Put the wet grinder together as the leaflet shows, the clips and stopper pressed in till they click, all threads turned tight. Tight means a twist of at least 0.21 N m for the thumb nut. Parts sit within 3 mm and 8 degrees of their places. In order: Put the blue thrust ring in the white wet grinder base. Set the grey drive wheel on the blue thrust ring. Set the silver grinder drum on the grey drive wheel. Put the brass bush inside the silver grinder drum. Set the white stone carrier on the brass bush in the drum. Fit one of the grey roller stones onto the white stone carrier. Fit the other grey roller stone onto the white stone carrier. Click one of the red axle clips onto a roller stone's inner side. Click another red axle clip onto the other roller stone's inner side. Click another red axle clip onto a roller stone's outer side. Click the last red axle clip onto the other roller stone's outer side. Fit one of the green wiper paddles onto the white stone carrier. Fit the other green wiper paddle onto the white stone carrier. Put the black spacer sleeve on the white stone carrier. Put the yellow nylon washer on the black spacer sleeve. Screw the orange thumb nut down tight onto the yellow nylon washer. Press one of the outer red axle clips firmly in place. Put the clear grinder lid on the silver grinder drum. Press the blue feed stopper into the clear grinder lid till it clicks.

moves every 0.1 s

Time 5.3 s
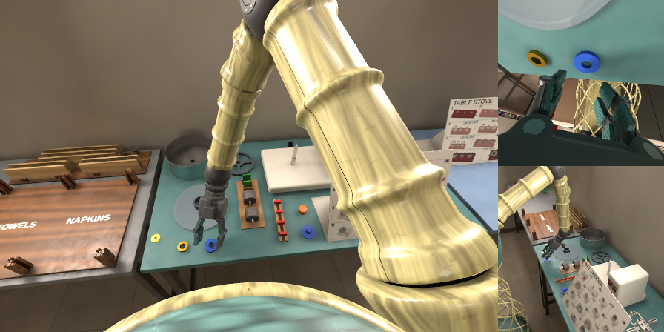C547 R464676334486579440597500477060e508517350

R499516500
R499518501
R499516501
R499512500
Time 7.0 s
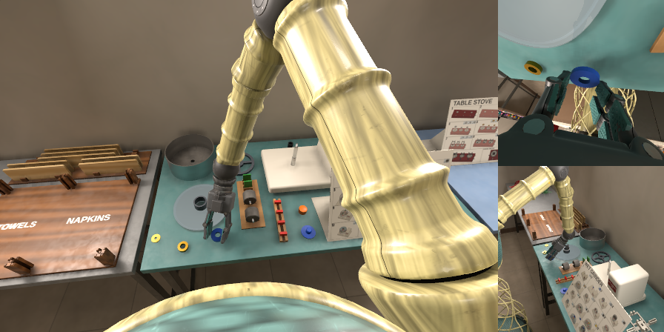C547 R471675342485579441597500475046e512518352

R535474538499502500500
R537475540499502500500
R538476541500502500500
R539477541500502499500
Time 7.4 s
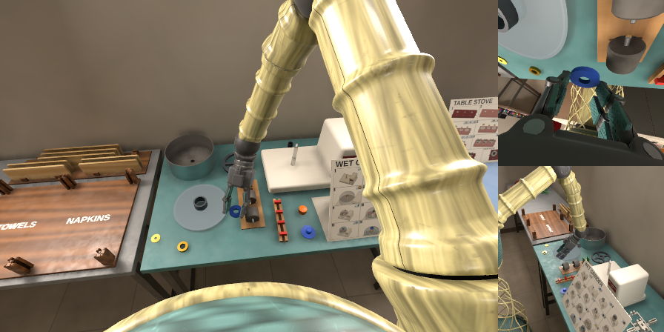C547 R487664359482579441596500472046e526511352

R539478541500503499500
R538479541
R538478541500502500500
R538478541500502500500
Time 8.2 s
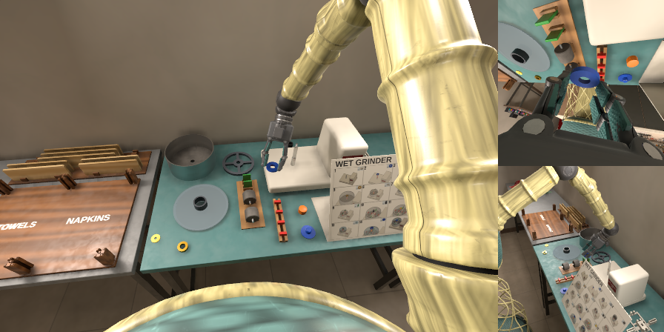C547 R520644395478579442593500464046e547507352

R538479540500502500500
R539481541500502500500
R538484541500503500500
R536491539
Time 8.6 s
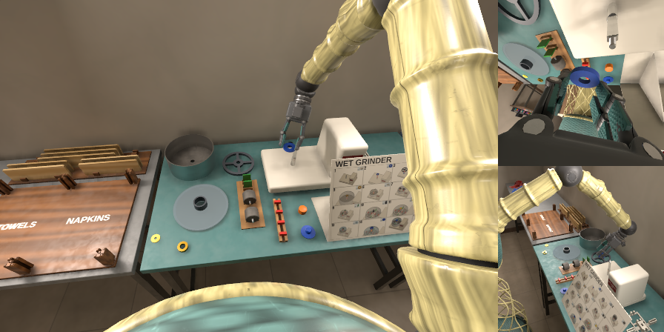C547 R537636412476578443592500461046e557512355

R532499534501502499500
R521506523
R512509512500500500500
R504507504
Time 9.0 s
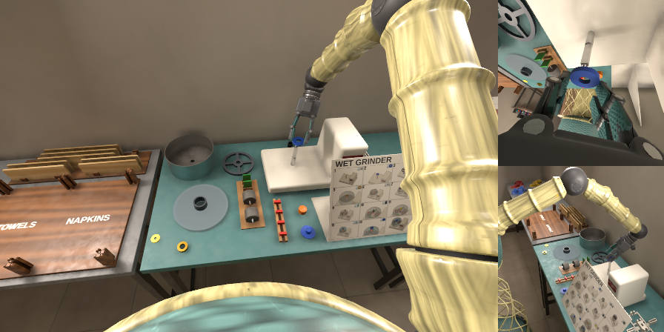C547 R546638421475578443592500460046e561520359

hold
R498500500
hold
hold
hold
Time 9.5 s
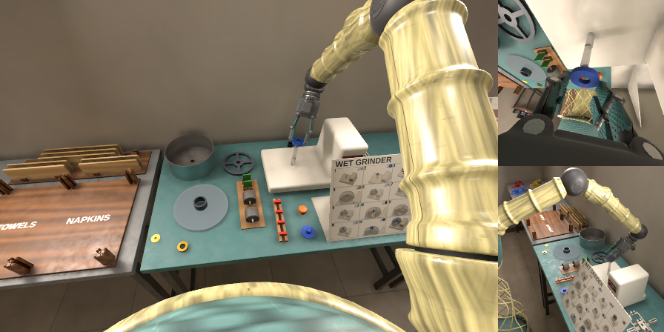C547 R545639421475579443592500460046e561521359

hold
R499499500
hold
R499500499
R498503499
R496508499
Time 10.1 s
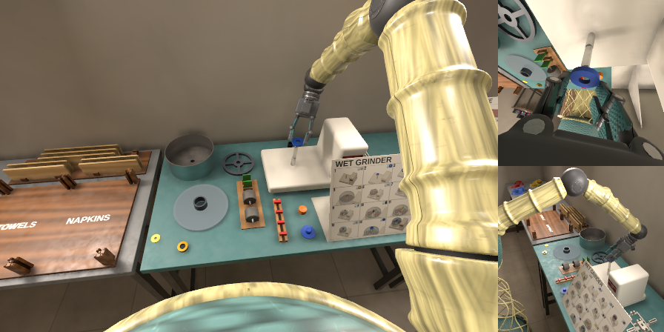C547 R545640421475579443592500460046e561521359

R496515499
R498521499
R500525499
R500525500
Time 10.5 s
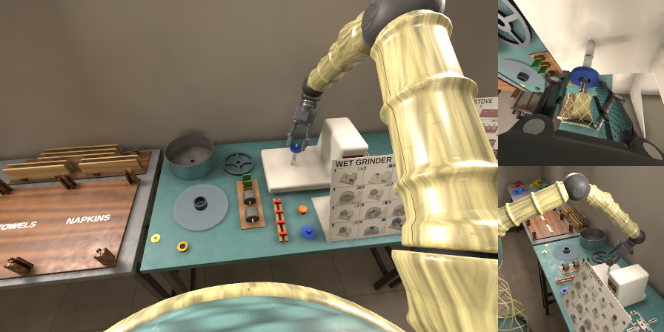C547 R544649421475578443592500460046e560526362

R500525500
R499524500
R499521499
R499516499
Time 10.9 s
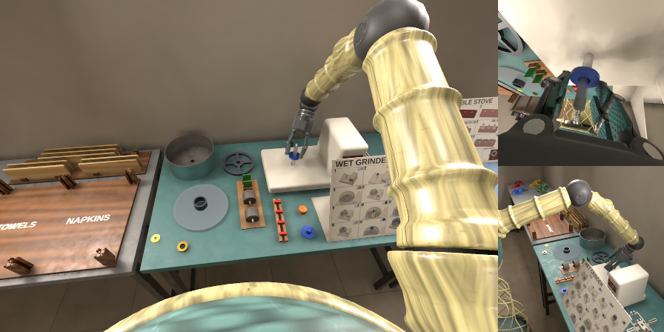C547 R544659421475578443592500460046e560533364

R500509499
hold
hold
hold
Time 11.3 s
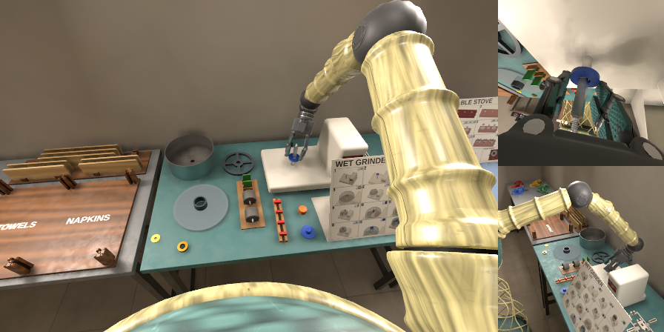C547 R544660421475579443592500460046e560535365

hold
hold
R500507500
R499515500
R499521499
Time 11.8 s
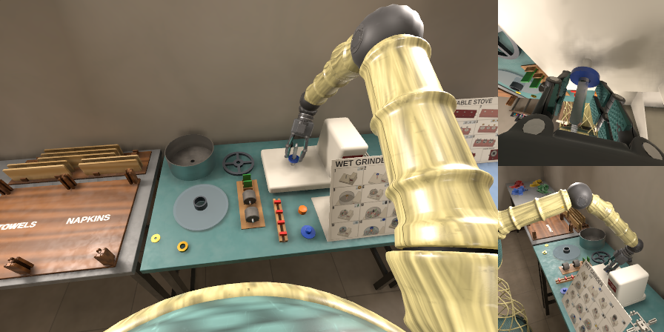C547 R544663421475579443592500460046e560537366

R500522499
R500516500
R500509500
R500504500
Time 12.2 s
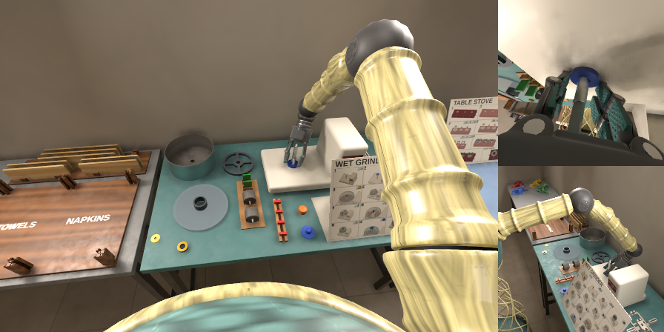C547 R544670421475578443592500460046e560543367

hold
R499501499
hold
R500500500
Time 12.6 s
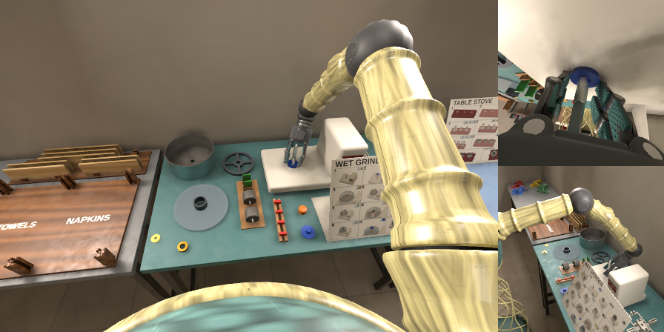C547 R544670421476579443592500460046e560543367

hold
hold
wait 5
R500500500500500500512
hold
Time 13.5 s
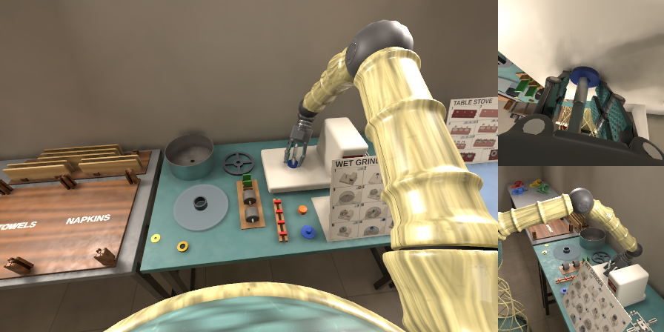C547 R544670421475578443592500460046e560543367

hold
hold
hold
R500496502
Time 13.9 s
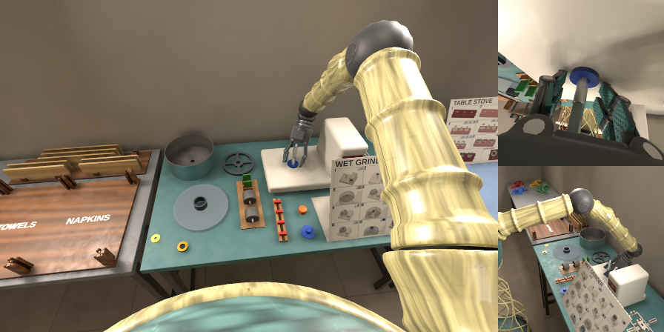C547 R544670421475578443592500460058e560543367

R502491506
R505482512
R508474518
R509470522
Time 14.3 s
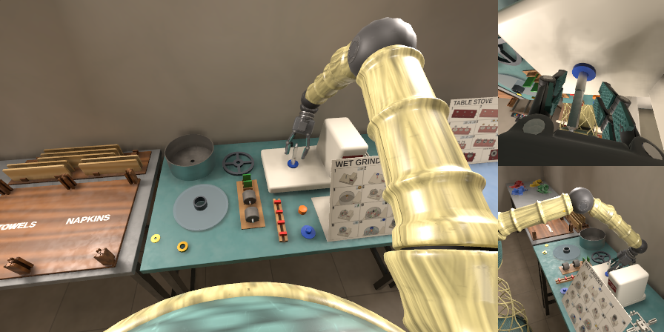C547 R547662428475579443592500460058e561542367

R509470522
R504468520501501499500
R496466517502501499500
R478469514505502498500
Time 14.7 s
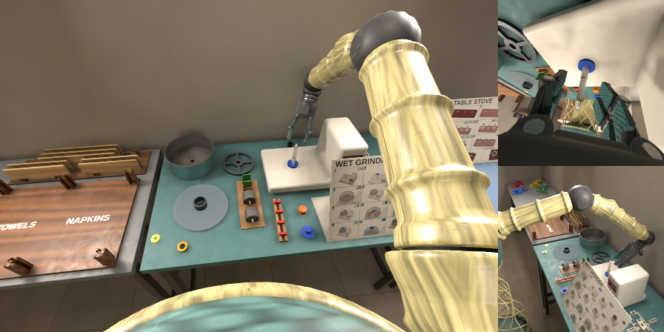C547 R547648436476580445591500459058e561539366

R456477512510504495500
R442493509513505494500
R439510507513506493500
R440524506513506493500
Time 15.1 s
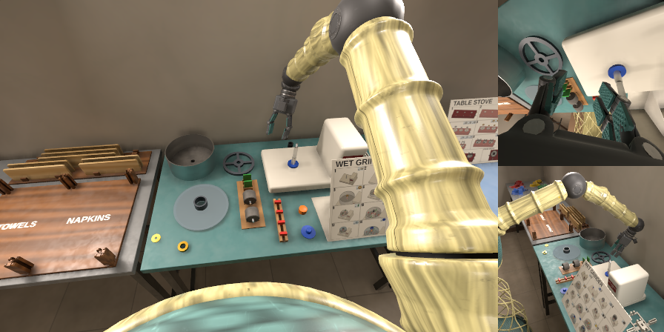C547 R523647440480591463588499452058e547529363

R442529507513506493500
R442529506513506493500
R441528506513506492500
R441527507513506492500
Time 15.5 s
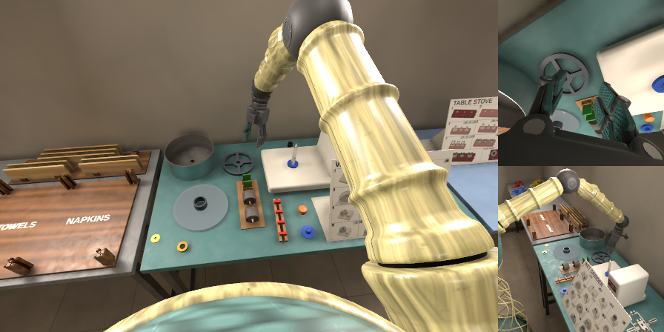C547 R499660443488598481583499445058e526530361

R442528507513506492500
R447530507512506492500
R452533506511505492500e458525493
R464529505508503494500e479523498
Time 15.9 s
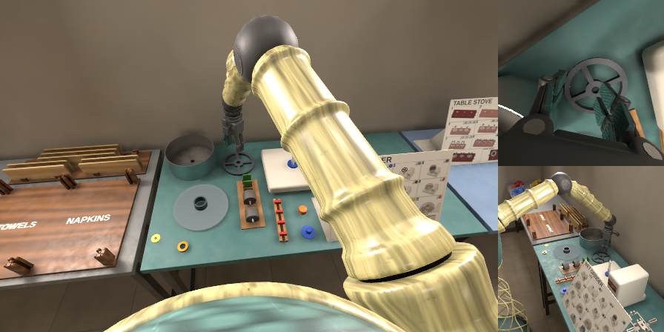C547 R477673446499600498579499438058e504539358

R479522503504502498500e493519503
R492512502502501500500e499511503
hold
R499500500
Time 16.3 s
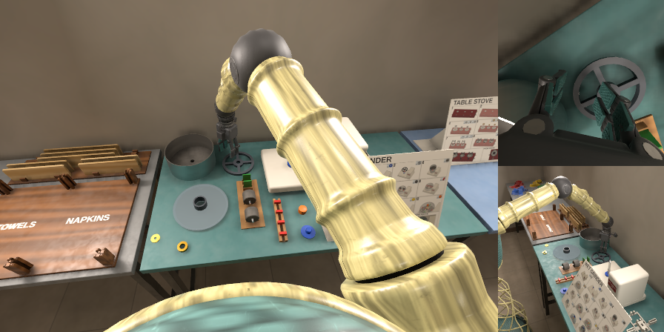C547 R473677447500600500578500437058e502544358

hold
hold
hold
hold
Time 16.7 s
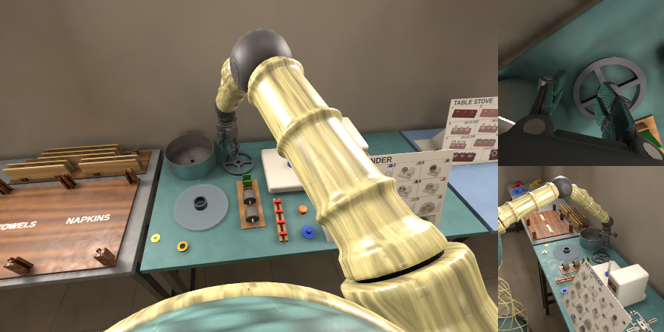C547 R473677447500600500578500437058e502544358

hold
hold
hold
R499504499500500500472
R497509498
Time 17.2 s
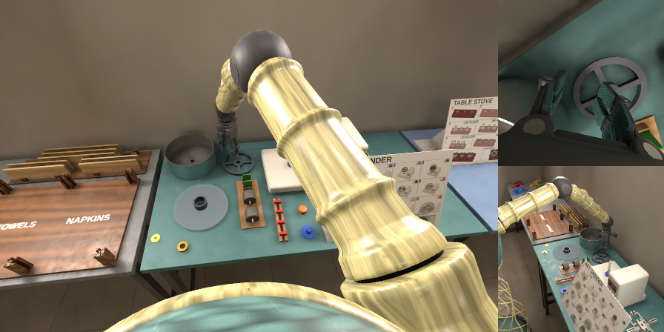C547 R472678447500600500578500437052e502544358

R497514498
R497516499
R498515499
R499510500
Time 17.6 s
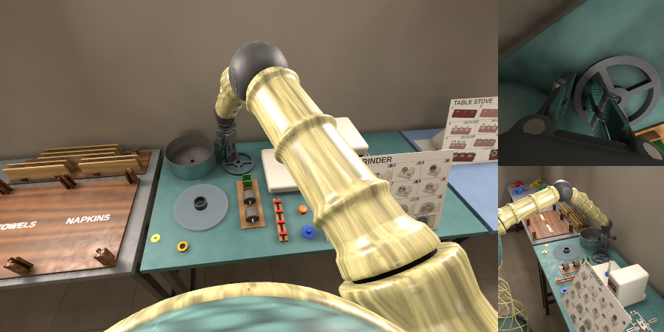C547 R471684446500600500578500437030e501549359

R500505500
hold
hold
hold
R500500500500499500470
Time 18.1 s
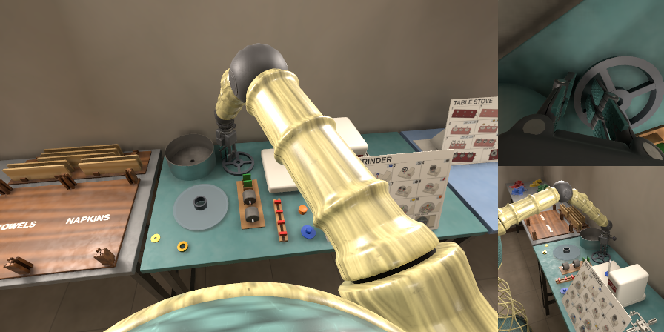C547 R471685446500600500578500438030e501550359

hold
hold
hold
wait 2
R500496500
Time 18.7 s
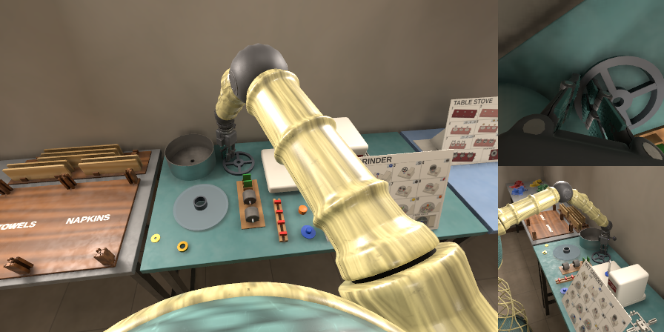C547 R471685446500600500579500438016e501550359

R501490500
R504478499
R509466497
R516455496
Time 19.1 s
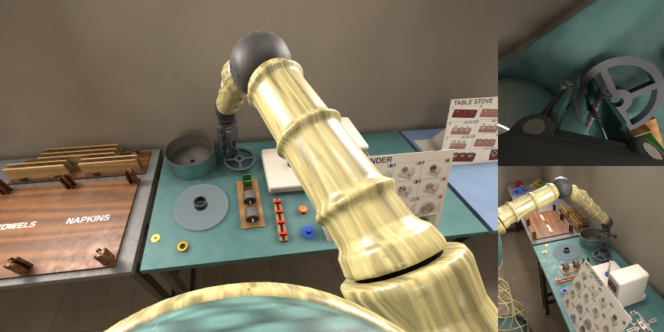C547 R473679446500600501579501438016e502543358

R525451494
R533452493
R538455492
R541458492
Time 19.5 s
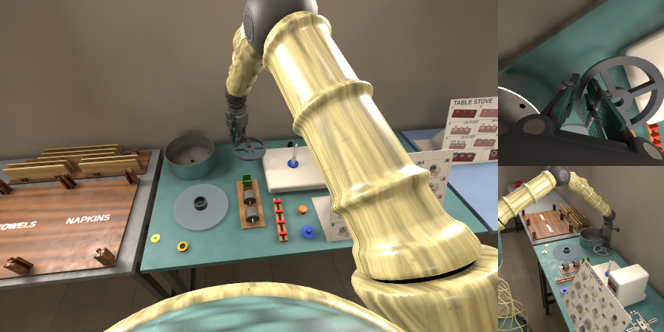C547 R486657443500600501578501438016e510523353

R543460491
R545462490
R547464490
R549468490
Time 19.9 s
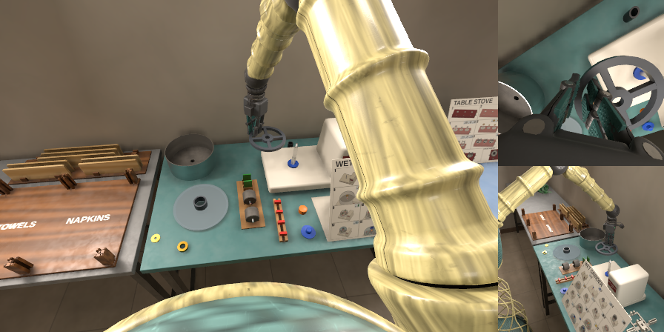C547 R505640439500600501578501438016e522506348

R551473489
R549486489
R545502490
R534514493
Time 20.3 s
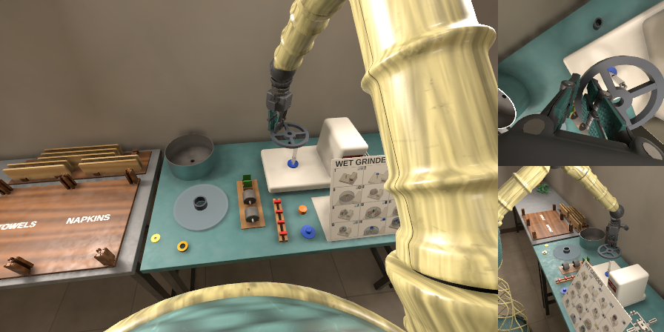C547 R526635434499600501578501438016e535498345

R520515496
R508510498
R502503499
R500500499
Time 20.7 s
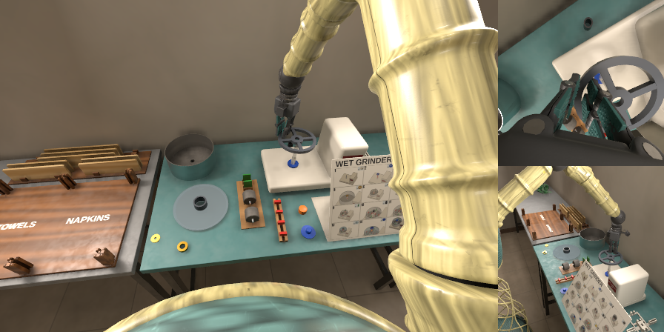C547 R532639433500600500578500438016e538499346

hold
hold
hold
hold
hold
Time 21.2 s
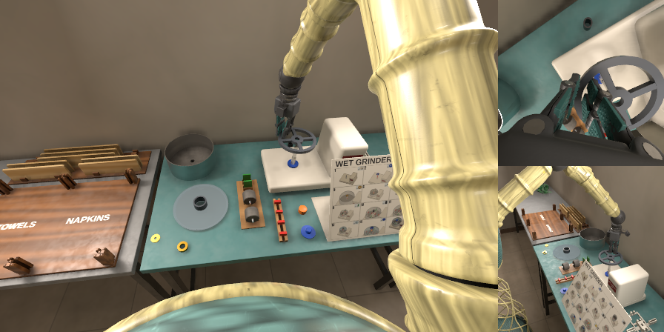C547 R532639433500600500578500438016e538500346

hold
hold
R501504500
R502510499
R501517499
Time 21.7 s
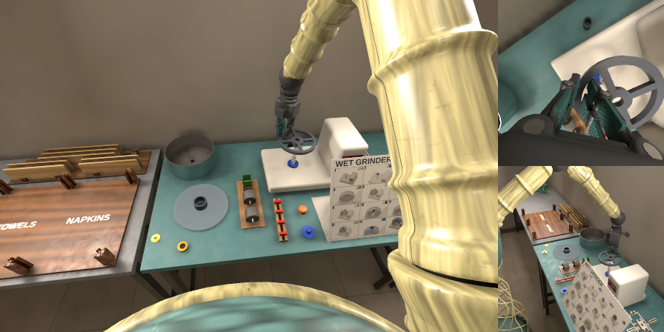C547 R532641433500600500578500438016e538501347

R501522499
R500525499
R500526500
R499526500
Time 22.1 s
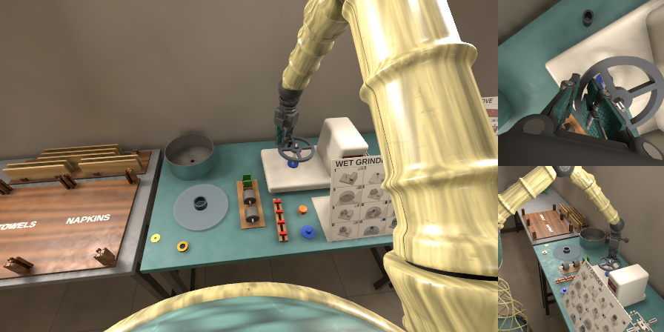C547 R532651433500600500578500438016e538507351

R500526499
R500522500
R500517499
R499509499
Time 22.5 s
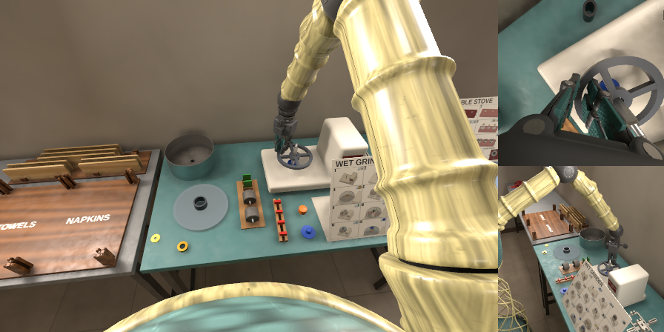C547 R532662433500600500578500438016e537514355

hold
hold
hold
hold
R500505500
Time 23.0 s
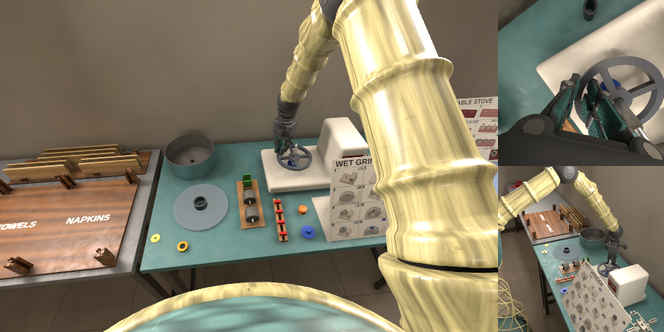C547 R532663433500600500579500438016e537514355

R500511500
R500517500
R500517500
R500513499
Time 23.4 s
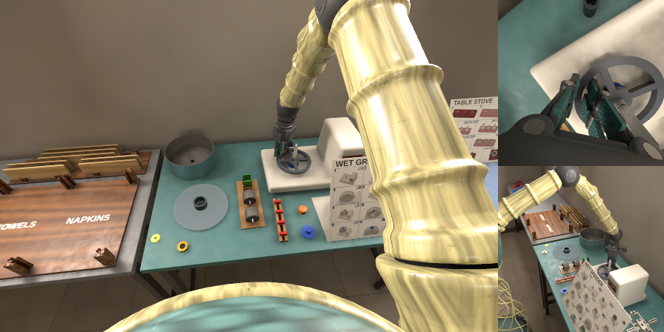C547 R532669433500600500578500438016e537519358

R500506499
R500502499
hold
hold
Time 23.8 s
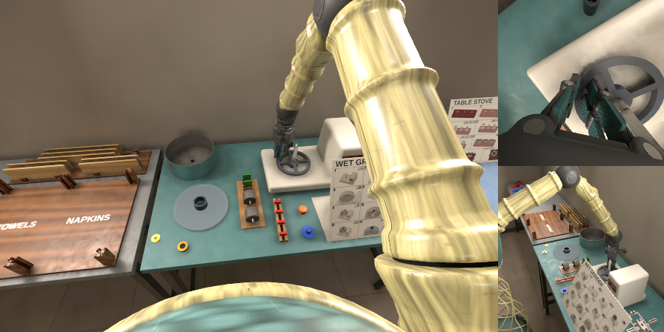C547 R532671433500600500579500438016e537520359

R500500500
hold
hold
hold
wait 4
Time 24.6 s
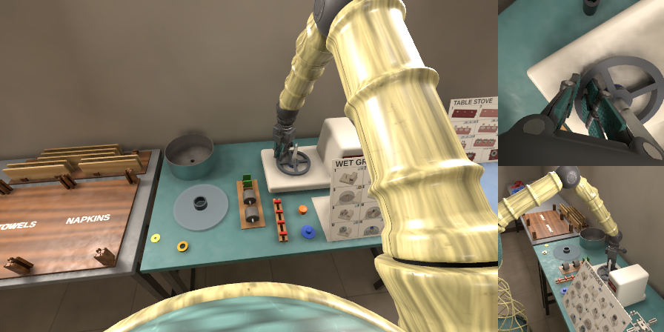C547 R532671433500600500578500438016e537520359

R500500500500500500512
hold
hold
hold
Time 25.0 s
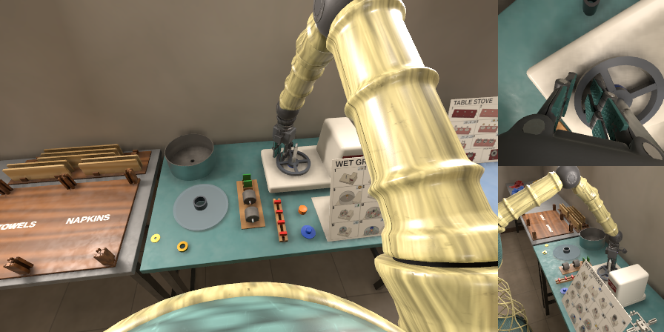C547 R532671433500600500578500438028e537520359

R499498500
R499492499
R496484499500499500500
R483476498499495499500
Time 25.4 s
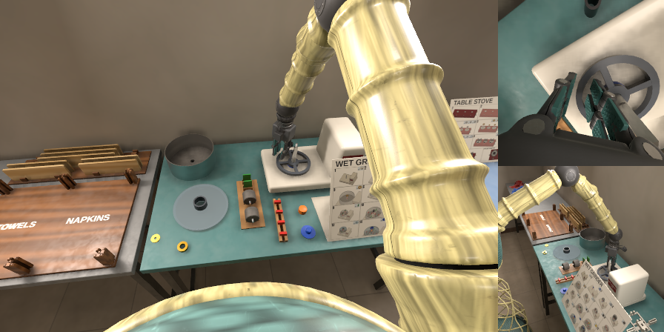C547 R531666433500600500579500439028e536517357

R466473495499490498500
R449478493499484497500
R439486492498479496500
R436492492498477496500
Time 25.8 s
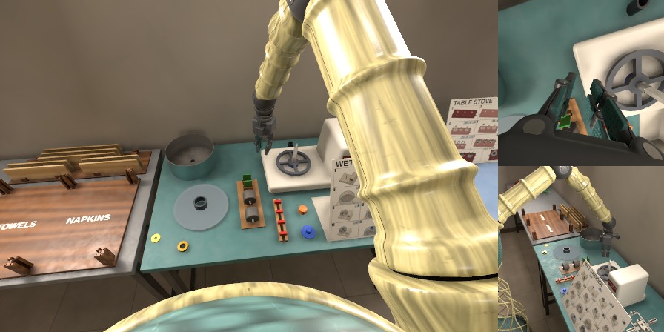C547 R513659430504600499590495457028e524513352

R435494493498477496500
R436494492499477496500
R436494492499478496500e468506491
R435494492500477497500e479507496
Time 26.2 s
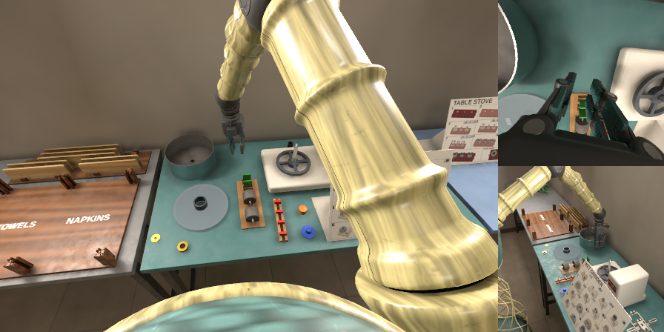C547 R485656427512599499599488490028e507515348

R436495493500477497500e490510502
R437495493500477496500e493513504
R436495493501478496500e491516504
R435495492502478497500e491518505
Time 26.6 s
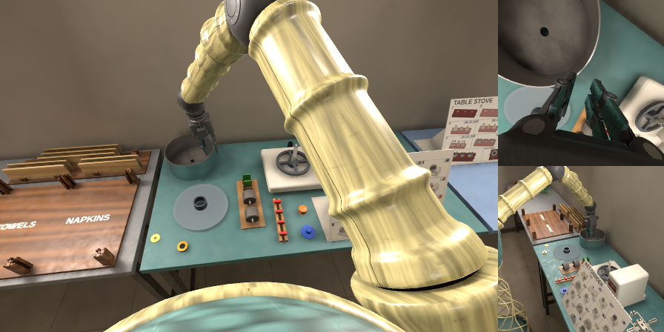C547 R454653424518598505594481528028e502520349

R436495492502477497500e492522508
R437495493502477497500e492527510
R438498494502478497500e489532509
R441502494502481498500e484535507
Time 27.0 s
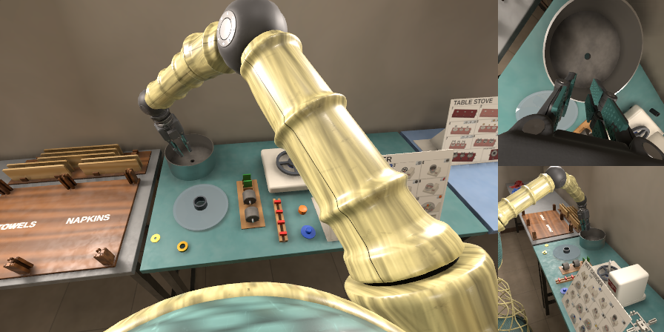C547 R426652421520597514579476556028e498531352

R448504494502485498500e486535506
R465508495e492531506
R482510498501497501500e495520504
R495507500
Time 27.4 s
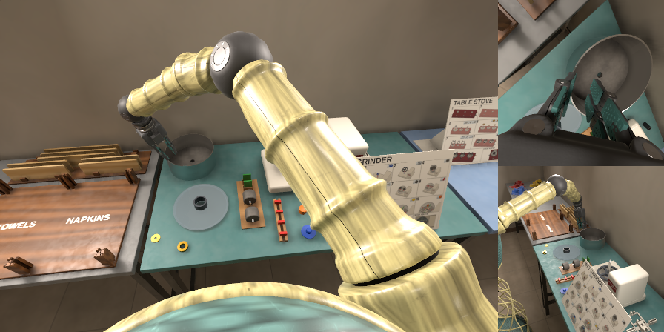C547 R413655419520597517572474564028e493544354

hold
R500500499
hold
hold
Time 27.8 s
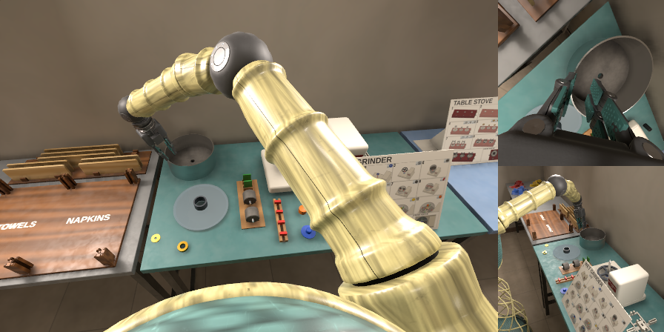C547 R413656419519597518572474564028e493544354

hold
hold
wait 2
R499507501500500499518
R497514502
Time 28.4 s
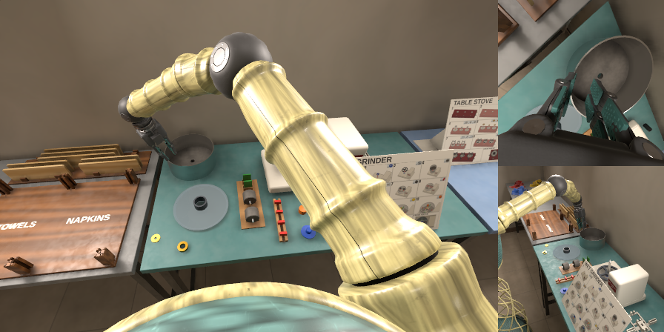C547 R413656420519597518572474564033e492545354

R497520502
R498520502
R500521500e502519505
R500520500e507523508
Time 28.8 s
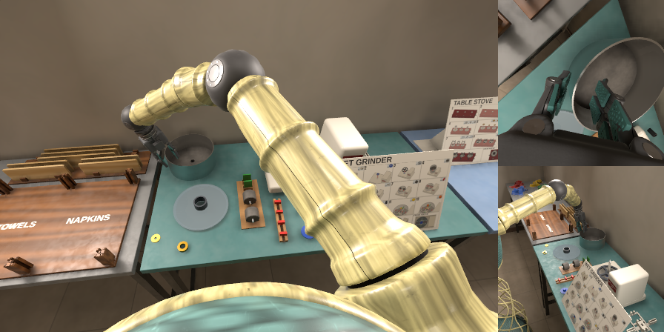C547 R412665420520596517572474564046e491553355

R501521500e505522507
R500521500e499516502
R500521499e498513500
R500520499
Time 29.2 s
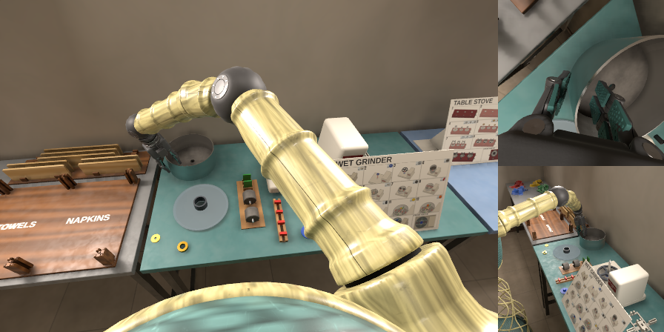C547 R412674420520596517572474564046e491561357

R500518500
R500514500
R500508499
hold
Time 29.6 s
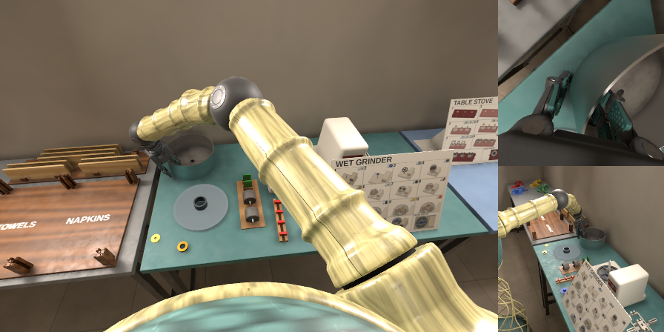C547 R412680420520596517572474564046e490565356

R500499500
R500500500
R500500500500501500460
R500500500500501500460
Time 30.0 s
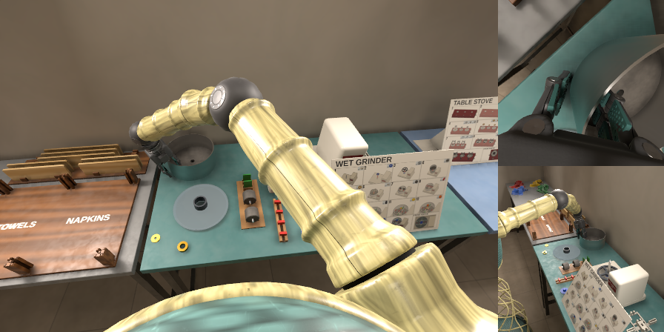C547 R412681420520596518572474564046e490565356

R500500500500500500460
hold
hold
R500499500500500500466
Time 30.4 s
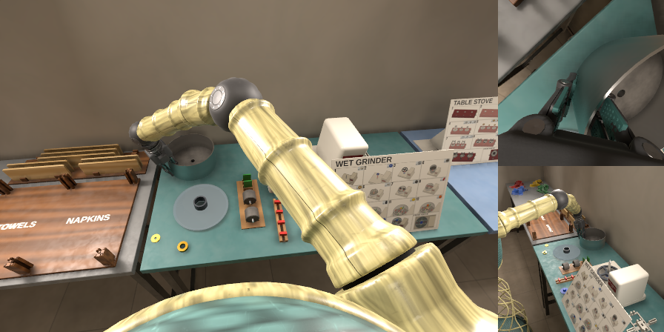C547 R412681420520597517572474564024e490565356

hold
hold
hold
R501492501
